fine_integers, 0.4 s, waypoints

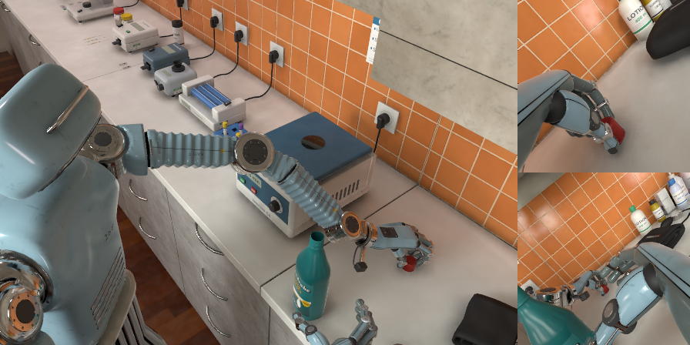R 547 11 179, -30 92 -24, 95 31 0, 108, tips 17 26 127, 25 155 127, 7 155 127, -11 157 123, -27 155 103. L 769 292 24, 20 6 -98, -94 -27 -21, 28, tips 17 -68 127, 26 -112 128, 7 -113 127, -11 -105 123, -28 -108 106. Camera 470 -483 972, -10 75 -66, 99 14 0
54695,1069,17920,-11180,-15402,-8756,10800,1681,2576,12671,2461,15531,12718,650,15504,12686,-1119,15651,12274,-2748,15549,10327,76888,29187,2370,-23655,17879,-1889,2823,1688,-6791,12699,2563,-11250,12765,662,-11278,12690,-1140,-10544,12286,-2771,-10802,10623

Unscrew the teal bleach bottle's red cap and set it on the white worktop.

54693,1073,17921,-11178,-15403,-8754,10800,1642,2185,12635,2457,15549,12711,642,15489,12657,-1113,15649,12279,-2827,15631,10234,76924,29187,2331,-23859,17600,-1859,3812,1674,-6239,12743,2516,-11871,12749,570,-11859,12688,-1140,-11157,12286,-2770,-11413,10623
